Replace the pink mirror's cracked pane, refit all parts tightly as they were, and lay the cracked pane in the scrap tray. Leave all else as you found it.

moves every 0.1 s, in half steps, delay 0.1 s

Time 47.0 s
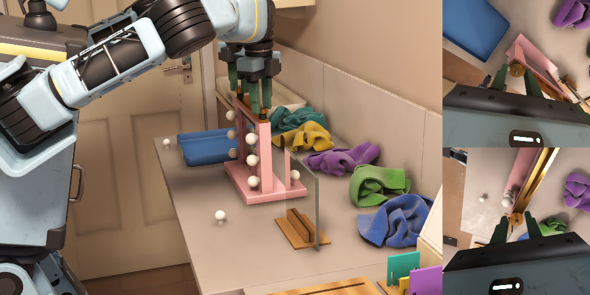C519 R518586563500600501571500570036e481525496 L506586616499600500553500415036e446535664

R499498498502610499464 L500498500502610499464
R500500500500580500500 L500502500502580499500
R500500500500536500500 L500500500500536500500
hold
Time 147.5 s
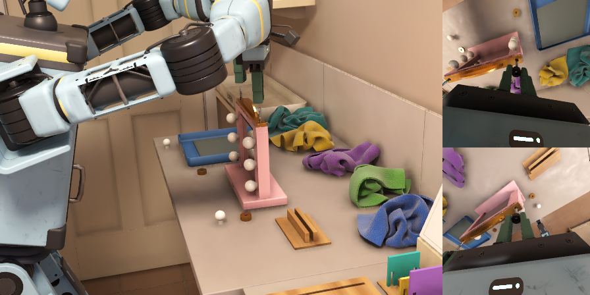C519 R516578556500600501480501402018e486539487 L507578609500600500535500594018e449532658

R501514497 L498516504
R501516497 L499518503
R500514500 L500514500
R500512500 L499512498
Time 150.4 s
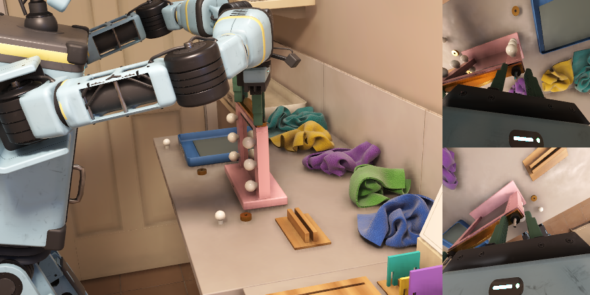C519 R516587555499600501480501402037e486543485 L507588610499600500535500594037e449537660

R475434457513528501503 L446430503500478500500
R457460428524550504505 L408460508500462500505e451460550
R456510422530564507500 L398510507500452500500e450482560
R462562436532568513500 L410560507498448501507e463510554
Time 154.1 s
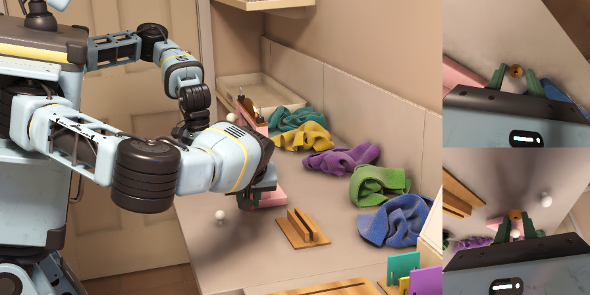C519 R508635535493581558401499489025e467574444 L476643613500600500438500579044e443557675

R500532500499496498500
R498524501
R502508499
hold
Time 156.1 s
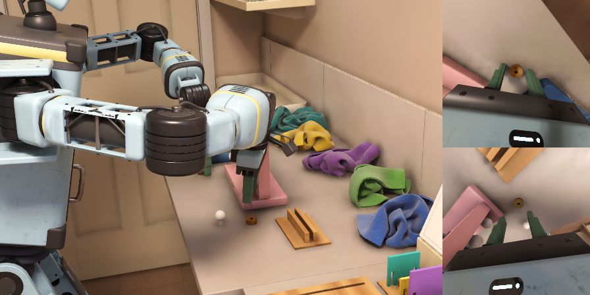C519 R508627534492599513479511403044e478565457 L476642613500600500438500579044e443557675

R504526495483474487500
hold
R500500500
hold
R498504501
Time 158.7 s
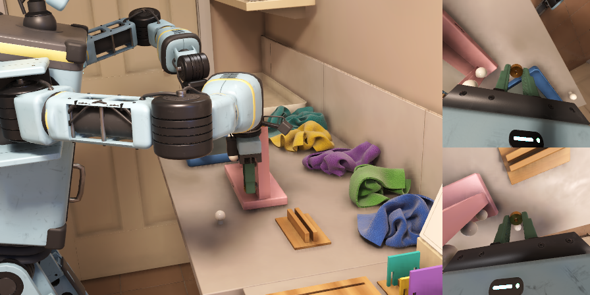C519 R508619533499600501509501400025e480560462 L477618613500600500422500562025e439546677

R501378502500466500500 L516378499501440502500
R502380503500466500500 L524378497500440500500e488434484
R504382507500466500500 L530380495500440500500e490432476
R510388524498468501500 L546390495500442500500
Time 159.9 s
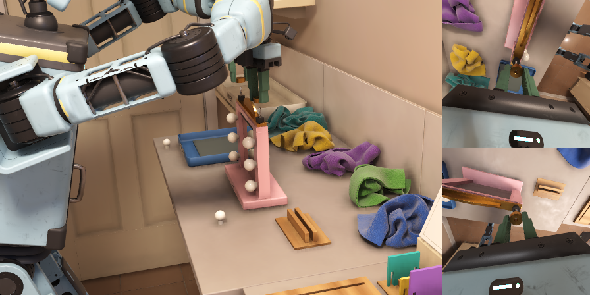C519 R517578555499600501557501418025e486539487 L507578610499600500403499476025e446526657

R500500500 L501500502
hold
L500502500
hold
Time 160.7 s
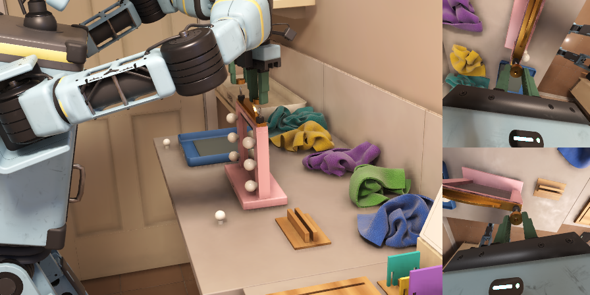C519 R516579555499600501557501418025e486540487 L507579610499600500403499476025e446526657

R500512500 L500514500
R500512500 L500512500
R500512500 L500510500
L499508498
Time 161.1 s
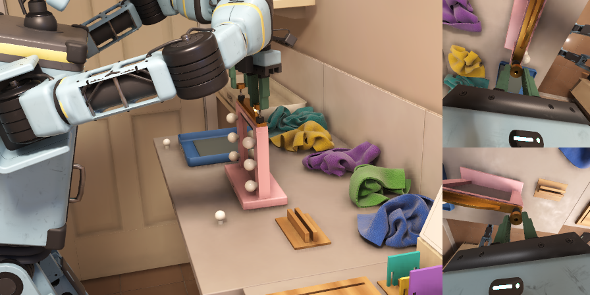C519 R517582556499600501556501417025e486541487 L507582610500600500403500476025e447527657

hold
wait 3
R500506500 L499506498
R500514500 L499514498
R500520500 L499518498
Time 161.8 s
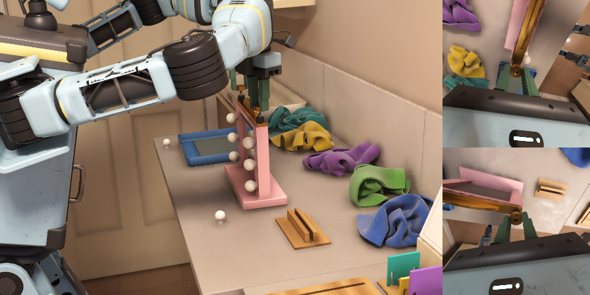C519 R517583556499600501556501417025e486542487 L507584610500600500403500476025e447528658

R500516500500508500500 L497516499500508500500
R500508500500548500500 L497510499500546500500
R498502501500592500500 L499504498498588501500
R498502501502614499500e498490497 L499504498498608501500
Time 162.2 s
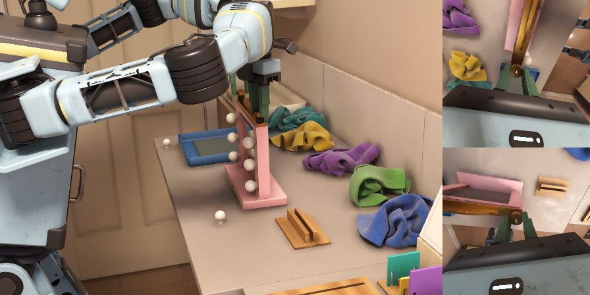C519 R517586555499600501534501406025e486543486 L507586610500600500400500500025e448531659

R500502500502618499500 L499504498500612500500
R500502500500616500500 L497504499500610500500
R500502500500616500500 L497504499501610502500
R500502500502618499500e496486498 L497504499501612502500e503510501
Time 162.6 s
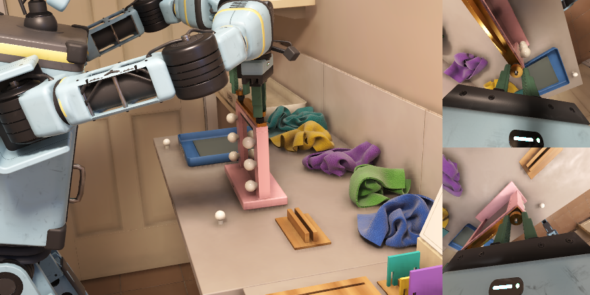C519 R517586556499600501459500409025e486541486 L507586610500600500425500566025e448534660

R500504500502618499500 L497504499500612500500
R500502500500618500500 L497504499500612500500
R499502498500618500500 L497504499500612500500
R499502498502618499500e496484498 L497504499500612500500
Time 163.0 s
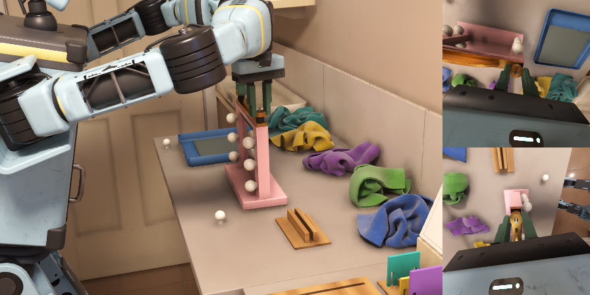C519 R517586556499600501401499486025e485538486 L507586610500600500509500600025e449537660

R499502498500618500500 L497504499502612499500
R499502498499616498500 L497504499502610499500
R499504498499616498500 L497504499501610502500
R499504498500618500500e494482501 L497504499501612502500e502508499
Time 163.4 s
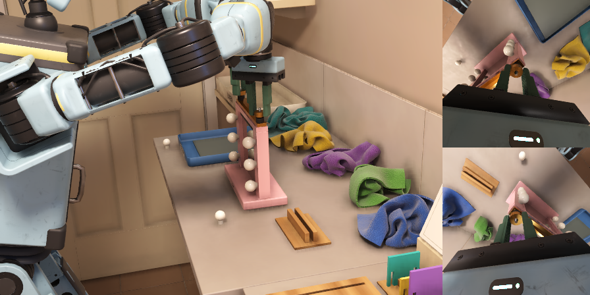C519 R517586556499600501420499560025e484535486 L507586610500600500574500568025e450539661

R499502498500618500500 L497504499500612500500
R499502498500616500500 L497504499500610500500
R499502498500616500500 L497504499502610499500
R499504498500618500500 L497504499502612499500
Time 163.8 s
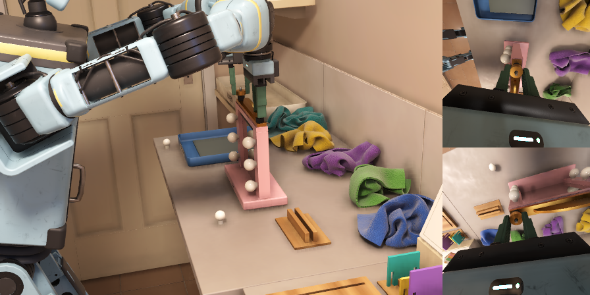C519 R517586556499600501507499600025e483531487 L507586610500600500598500481025e450542660

R499504498500618500500e493480504 L497504499500612500500
R499504498500618500500 L497504499500612500500
R499504498499618498500 L497504499500612500500
R501502497499616498500 L497504499500612500500e501504502
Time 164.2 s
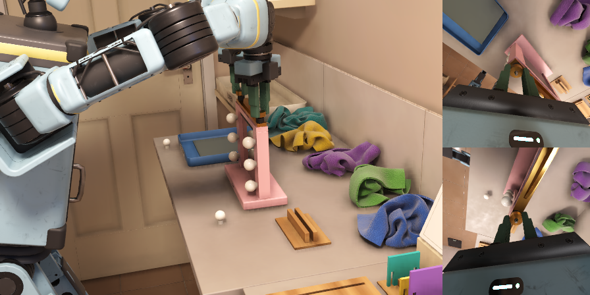C519 R517586556499600501582500557025e481527488 L507586610500600500551500414025e451544661

R501502497500610500500 L497504499500612500500
R501502497500568500500 L497504499500612500500
R501502497500524500500 L497504499500604500500
L497504499501566502500
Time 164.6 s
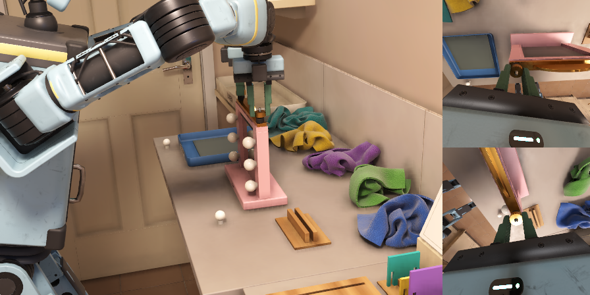C519 R517586556499600501600501497025e480525488 L507586610500600500471500404025e451545661

hold
hold
hold
R501502497499500498511 L497506499500500500511
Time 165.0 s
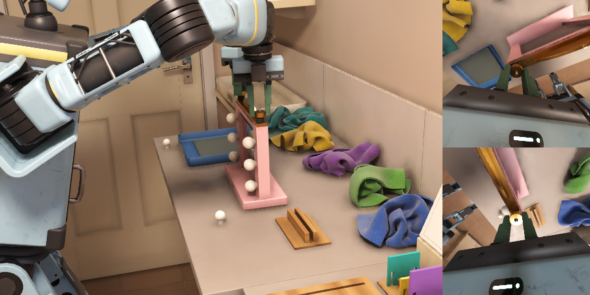C519 R517586556499600501600501496025e480525488 L507586610500600500454500411025e451546661

hold
R499502498500498500500 L500502500
hold
R501500502500474500500e499500498 L500500500501474502500
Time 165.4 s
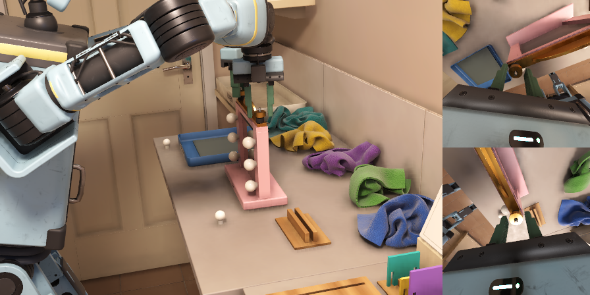C519 R517586555499600501600501496036e480525488 L507587610500600500454500411036e451546661

R501500502500428500500 L500500500501428502500
R500500500500396500500 L500500500500398500500
R500502500498388501500 L500502500500388500500
R500502500498386501500 L500500500500386500500e497486499
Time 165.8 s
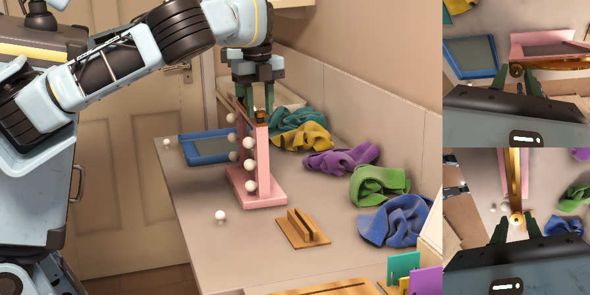C519 R517586555500600501586500551036e482528487 L507587610499600500508500400036e451545661

R500500500500386500500 L501500502500386500500
R500500500500386500500 L500500500500386500500
R500502500498386501500e504512500 L500502500500386500500
R501502502498386501500 L500500500500386500500
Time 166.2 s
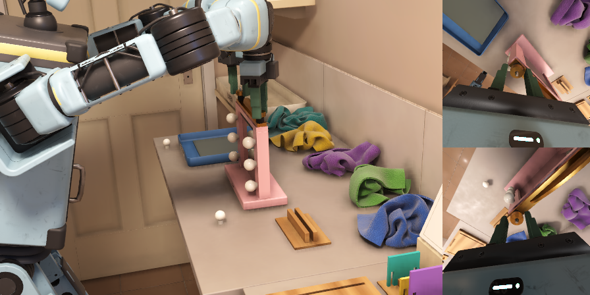C519 R517586555499600501517499599036e483532486 L507587610499600500581501442036e451543660

R499500503500386500500 L500500500498384501500
R498500501501386502500 L500500500498386501500
R500500500500386500500 L500500500500386500500e496486500
R500500500500386500500 L500500500500386500500
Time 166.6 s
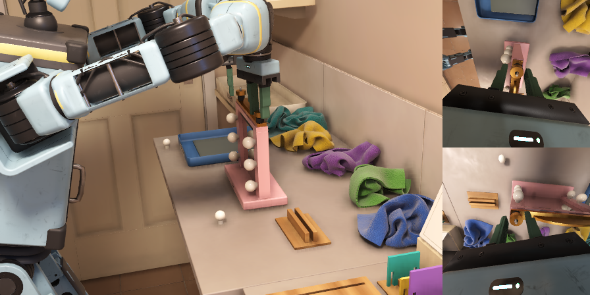C519 R517586556499600501436499577036e484535486 L507587610499600500597501525036e450541660

R500502500498384501500 L500500500500386500500
R500502500498386501500e503510501 L500502500500386500500
R500500500500388500500 L500500500500386500500
R500498500500386500500 L500500500500386500500
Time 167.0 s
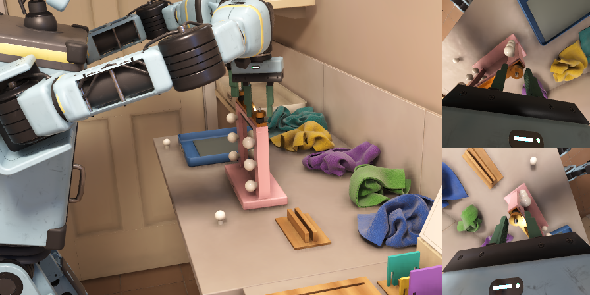C519 R517586556499600501401499511036e485538486 L507587610499600500553500585036e450539660

R500502500498386501500 L500500500500386500500e496482498
R500502500498386501500 L500500500500386500500
R500500500500386500500e502506499 L500500500500386500500
R500498500501386502500 L500500500500386500500
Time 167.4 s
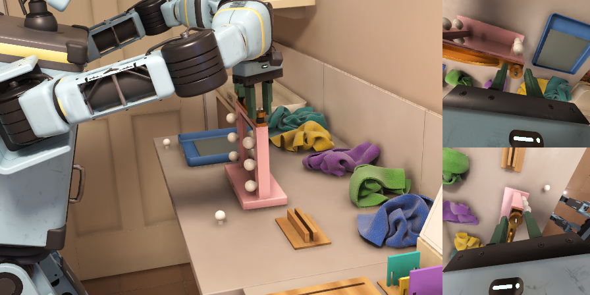C519 R517586555499600501427500432036e486541486 L507587610500600500469500595036e449536660

R500500500500386500500 L500500500500386500500
R500502500500386500500 L500502500498386501500
R500500500498386501500 L502500499498386501500
R500500500498386501500 L502498499500384500500e495478492
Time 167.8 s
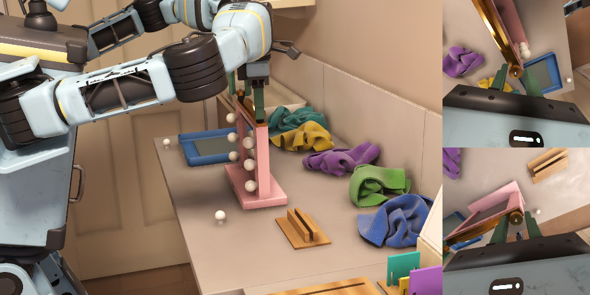C519 R517586555499600501516501401036e486543486 L507587610499600500404499528036e448532659

R500502500500386500500 L500500500500386500500
R500500500500412500465 L500500500500412500464
R500502500500458500500 L498502501500458500500
hold
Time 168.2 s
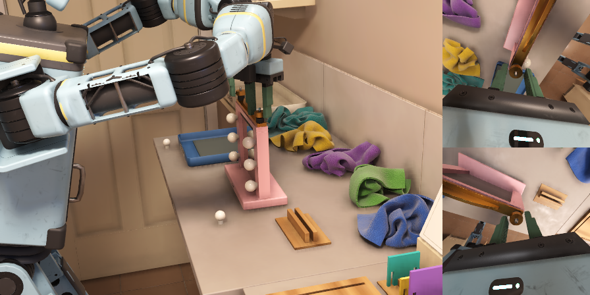C519 R517586555499600501576501436026e487545486 L507587610500600500409500458028e447529658

hold
R499500503500526500500 L497500499500526500500
R499500503500574500500e498488501 L497500499500574500500
R499500503500606500500 L497500499500606500500
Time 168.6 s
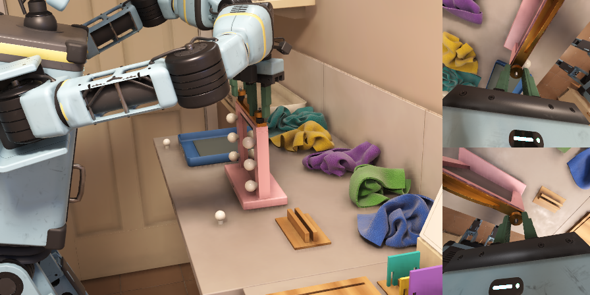C519 R517586555499600501573501431025e487545486 L507587610500600500407500463025e447529658

R500500500500616500500 L497500499500616500500
R500500500502616499500 L498500501500618500500
R500500500500616500500 L498500501500620500500
R500500500500616500500e496484500 L498500501502618499500e506510501
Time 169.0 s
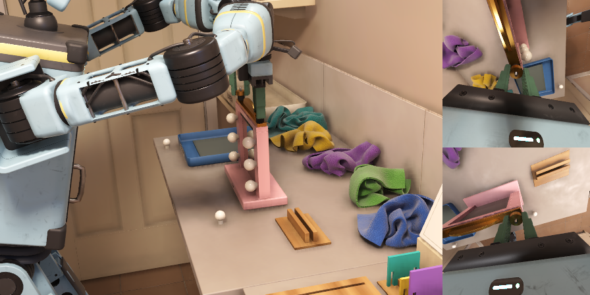C519 R517586555499600501487501401025e486542486 L507587610500600500415500553025e448534660

R500500500499616498500 L498500501502618499500
R500500500499616498500 L498500501500618500500
R500500500502616499500 L500500500500616500500
R499500498502616499500 L500500500502616499500
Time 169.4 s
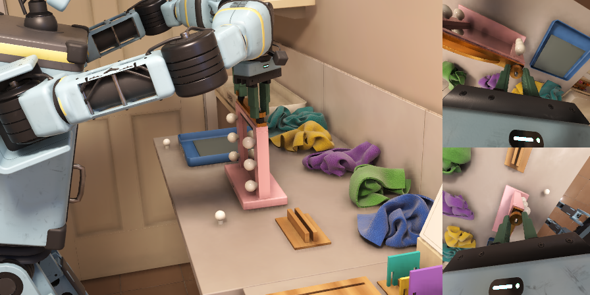C519 R517586556499600501415500447025e486540486 L507587610499600500489500599025e449537660

R499500498499616498500e494482499 L499500498502616499500
R499500498499616498500 L499500498500616500500
R499500498500616500500 L499500498500616500500
R499500498500616500500 L499500498500616500500e501506502
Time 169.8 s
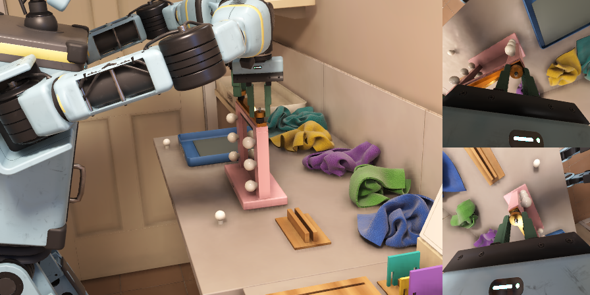C519 R517586556499600501405499532025e485537486 L507587610499600500569500572025e450540660

R499500498499616498500e494480501 L499500498500616500500
R499500498499616498500 L499500498502616499500
R499500498499614498500 L499500498500616500500
R499500498499616498500 L499500498500616500500
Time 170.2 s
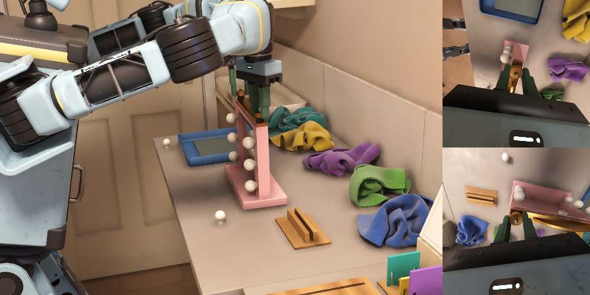C519 R517586556499600501454498589025e484534486 L507587610499600500600501504025e450541660

R499500498499616498500 L499500498499616498500
R499500498500616500500e492478503 L497500499500616500500
R499500498500616500500 L497500499500616500500
R499500498499616498500 L497500499500616500500
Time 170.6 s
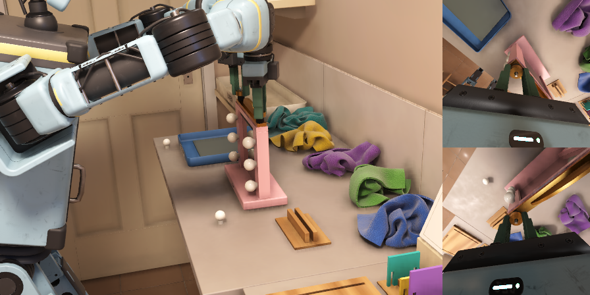C519 R517586556499600501550499587025e482529487 L507587610499600500558501418025e451544660

R499500498499616498500 L497500499500616500500
R499500498500616500500 L497500499500616500500e498502501
R499500498500616500500 L497500499500616500500
R499500498499588498500 L497500499500590500500
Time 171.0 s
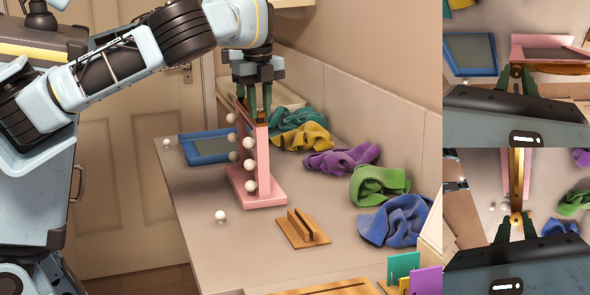C519 R517586556499600501596501528025e481526488 L507587610500600500484500401025e451545660

R501500497499542498500 L497500499500542500500
L497500499500510500500
hold
hold
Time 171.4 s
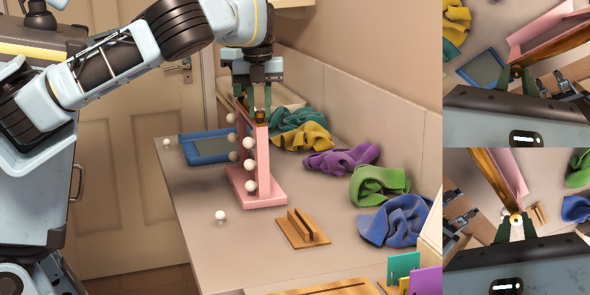C519 R517586556499600501599501488025e480524488 L507587610500600500446500416025e451546660

R501500497499500498511 L497500499500498500511
hold
hold
hold
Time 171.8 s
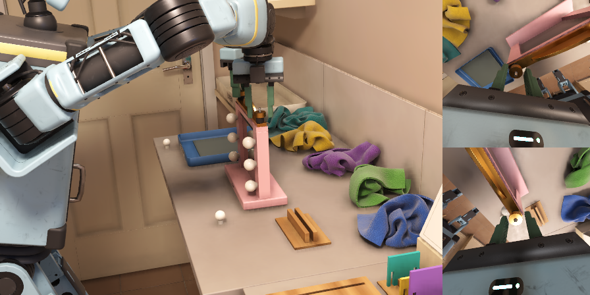C519 R517587555499600501599501487036e480524488 L507587609500600500446500416036e451546661

R499500503500474500500 L501500502500474500500
R499500503500426500500 L501500502500428500500
R500500500501394502500 L500500500500394500500
R500500500501386502500 L500500500498386501500
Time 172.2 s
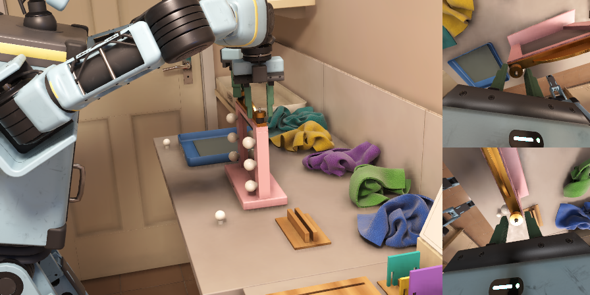C519 R517586556499600501597500524036e481527487 L507587610500600500480500402036e451546661

R500500500500386500500e505514497 L500500500498386501500e498488501
R500500500500386500500 L500500500500384500500
R500498500500384500500 L500500500500384500500
R500500500500384500500 L500500500500384500500
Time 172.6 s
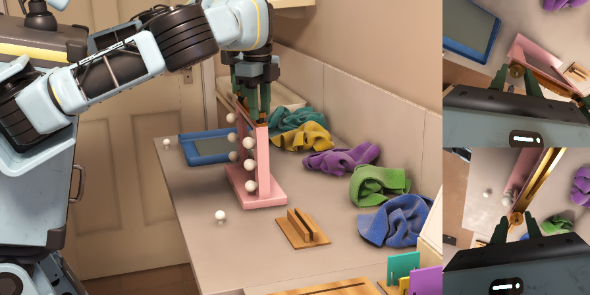C519 R517586556499600501554499584036e482530487 L507587610500600500554500416036e451544661

R500502500500386500500 L500500500500384500500
R501500502500384500500 L500500500500384500500
R500500500499384498500e503510501 L500500500498384501500e497486499
R498500501500384500500 L500498500498384501500
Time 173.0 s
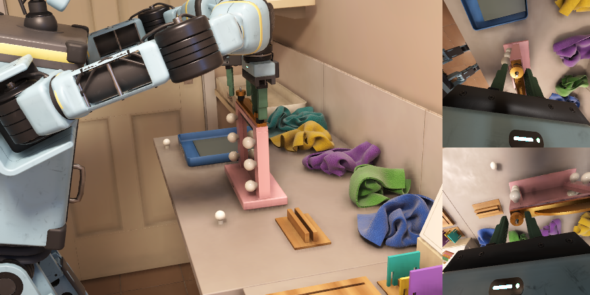C519 R517586555499600501459499591036e484535486 L507587610499600500600501499036e450542661

R498500501498384501500 L500498500500384500500
R500502500498384501500 L500502500500384500500
R501500502500384500500 L500500500500384500500
R500500500500384500500e502510496 L500500500500384500500
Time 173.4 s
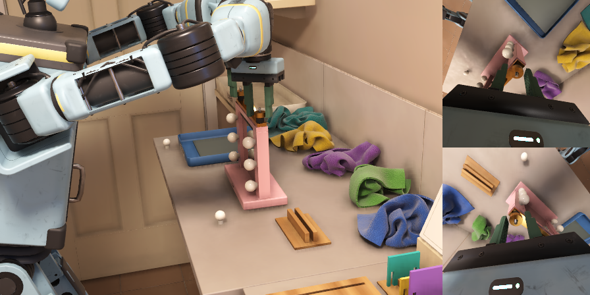C519 R517586556499600501404499527036e485538486 L507587610499600500565500576036e450539660

R500500500500384500500 L500500500500384500500e496482498
R500500500500386500500 L500500500500384500500
R500500500498384501500 L500498500500384500500
R500500500498384501500 L500500500500384500500
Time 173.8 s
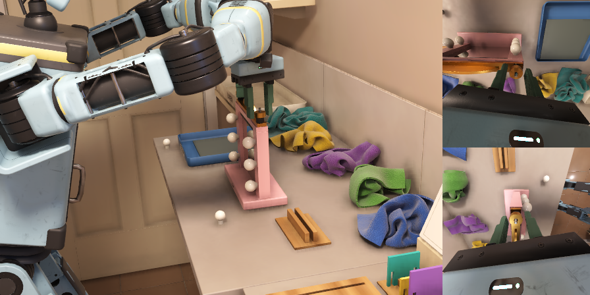C519 R517586556500600501412500452036e486540486 L507587610500600500493500600036e449537660

R501500502500386500500 L500500500500384500500
R500500500500384500500e502506499 L500500500500384500500
R499500498498384501500 L500500500500386500500
R500498500498384501500 L500500500498384501500e494478494
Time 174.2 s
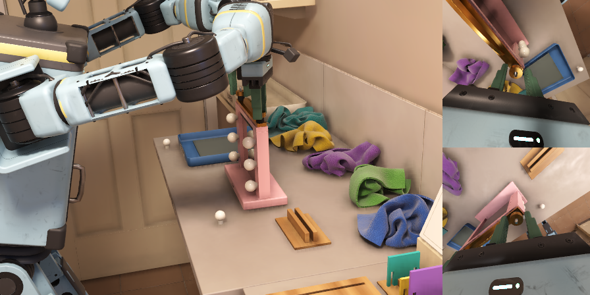C519 R517586556500600501492501400036e486543486 L507587610500600500412499548036e448533659

R501500502500386500500 L500500500498384501500
R500502500500384500500 L500498500500384500500
R499502498498410501465 L499502498500412500464
R500500500500458500500 L502498499500458500500
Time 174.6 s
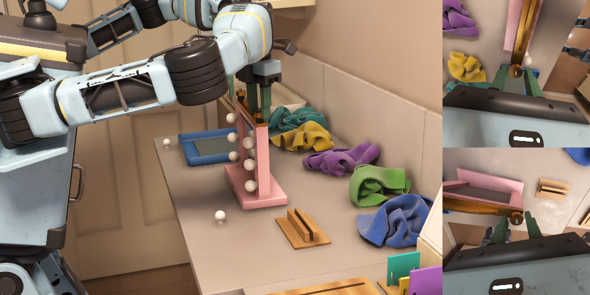C519 R517587556500600501564501423036e487544486 L507587610499600500404499473036e447530658

R499500503500490500500 L500500500
R498500501
R498500501500526500500 L498500501500526500500
R498500501500574500500 L497500499500574500500
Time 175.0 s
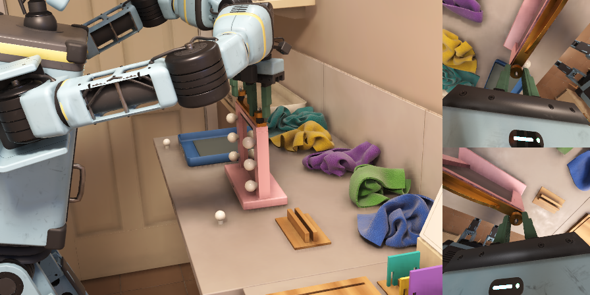C519 R517586555499600501577501437025e487545486 L507587610499600500410500456024e447529658

R498500501500606500500e497488499 L498500501500606500500
R498500501500614500500 L498500501500616500500
R498500501502616499500 L498500501500616500500
R500500500502616499500 L498500501500616500500
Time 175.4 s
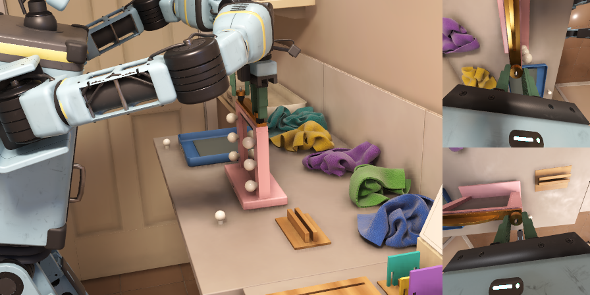C519 R517586555499600501519501402025e486543486 L507587610499600500403499523024e448532659

R500500500500616500500e497486499 L498502501500616500500
R500500500500616500500 L500502500500616500500
R500500500502616499500 L500502500502614499500e503508501
R500500500502616499500 L500502500499616498500
